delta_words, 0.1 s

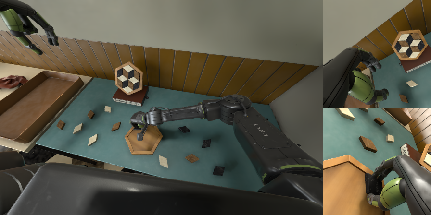R -137 591 283, -7 100 5, -88 -9 46, 35, tips 15 21 124, 24 71 125, 6 71 125, -10 43 56, -22 42 51. L -372 165 363, 0 100 0, -12 0 -99, 47, tips 15 -16 124, 24 -77 125, 6 -77 125, -10 -40 66, -21 -40 59. Base. Head 7 54. Camera 623, 0 81 58, 100 0 0

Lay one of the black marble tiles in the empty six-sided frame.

R left 2 close 15t501503499i500498500m500498500r500500500l501500500 L right 0 tipaway 0 close 18t501490498i500505499m500506498r500500499l500500500 E500501
